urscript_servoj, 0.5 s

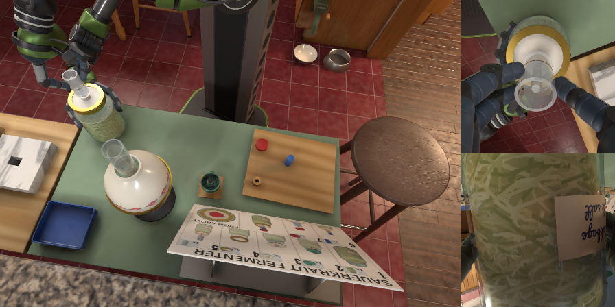R joints 27 -10 61 109 -45 126, 439 -176 841, 49 80 -34, -85 52 1, 100, tips 0 -58 145, 12 59 147, -12 59 147. L joints -52 17 86 -26 -75 -137, 443 -172 1006, -3 1 -100, 98 -17 -4, 24, tips 0 21 145, 12 -21 146, -12 -20 146. Torso joints 799. Base. Camera 661 332 1534, -39 -14 -91, -46 89 6
servoj([0.4737, -0.1754, 1.0580, 1.9095, -0.7913, 2.1999]) # right
rq_move(53) # right
set_thumb([0.000, -0.058, 0.145]) # right
set_index([0.012, 0.059, 0.147]) # right
set_middle([-0.012, 0.059, 0.147]) # right
servoj([-0.9085, 0.2916, 1.5042, -0.4498, -1.3029, -2.3967]) # left
rq_move(206) # left
set_thumb([0.000, 0.021, 0.145]) # left
set_index([0.012, -0.021, 0.146]) # left
set_middle([-0.012, -0.020, 0.146]) # left
set_torso([0.799])
set_base([0.000, 0.000, 0.0000])

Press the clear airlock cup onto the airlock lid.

servoj([0.4725, -0.1722, 1.0553, 1.9084, -0.7910, 2.2025]) # right
rq_move(82) # right
set_thumb([0.000, -0.024, 0.144]) # right
set_index([0.012, 0.031, 0.147]) # right
set_middle([-0.012, 0.030, 0.147]) # right
servoj([-0.9062, 0.2907, 1.4609, -0.4542, -1.2644, -2.3795]) # left
rq_move(237) # left
set_thumb([0.000, -0.004, 0.133]) # left
set_index([0.012, -0.001, 0.138]) # left
set_middle([-0.012, 0.001, 0.138]) # left
